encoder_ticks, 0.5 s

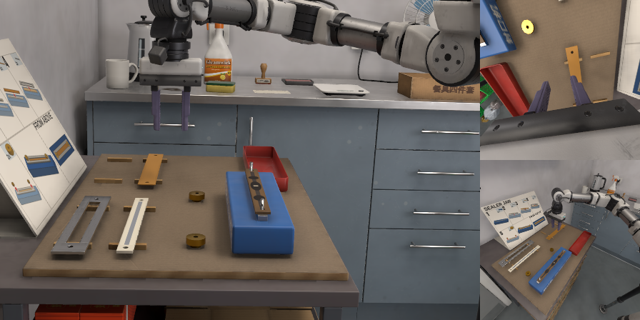R joints 30 97 -85 94 -82 95 -44, 752 157 127, -1 0 -100, 95 31 -1, 40. Torso joints 649. Base. Camera 316 1295 349, 25 -94 -23, -96 -26 4
2394,3152,1083,3118,1111,3129,1547,40,649,0,0,2048

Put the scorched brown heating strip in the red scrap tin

2320,3172,1099,3236,1147,3119,1742,43,649,0,0,2048
